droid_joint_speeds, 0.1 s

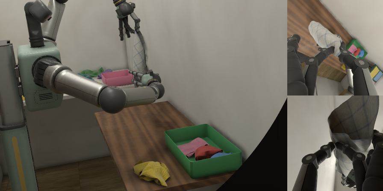R joints 69 59 -88 109 8 32 -14, 554 -39 246, 17 98 9, -98 17 0, 0, tips 0 -8 146, 23 77 145, 0 7 148, -23 84 143. L joints 157 17 -117 92 -61 46 -61, 530 18 464, 35 -22 -91, 51 -77 39, 0, tips 0 8 146, 23 -78 145, 0 -7 149, -23 -87 141. Torso joints 648. Base. Camera -3 -1859 686, 27 92 -27, 95 -30 -9

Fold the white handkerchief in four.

[0.13, 0.08, -0.01, -0.02, -0.20, 0.07, 0.00, 1.00, 0.000, 0.000, 0.000, 0.000, 0.000, 0.000, 0.000, 0.000, 0.000, 0.000, 0.000, 0.000, -0.04, 0.12, -0.01, 0.09, 0.12, -0.08, -0.24, 1.00, 0.000, 0.000, 0.000, 0.000, 0.000, 0.000, 0.000, 0.000, 0.000, 0.000, 0.000, 0.000, 0.000, 0.000, 0.000, 0.00]
